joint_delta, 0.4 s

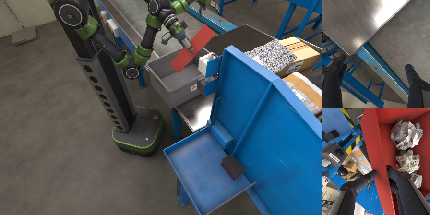R joints -28 20 134 127 105 59, 546 -100 375, 54 7 -84, -47 85 -23, 0, tips 0 -5 143, 12 8 147, -12 9 147. L joints 41 36 75 -30 -112 -45, 532 686 178, 33 34 -88, -94 6 -33, 126, tips 0 75 145, 12 -74 147, -12 -74 147. Torso joints 769. Camera 677 -814 888, -26 55 -79, 95 30 -10

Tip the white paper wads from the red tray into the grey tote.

R452403499457377794500t500519490i500472483m500472483
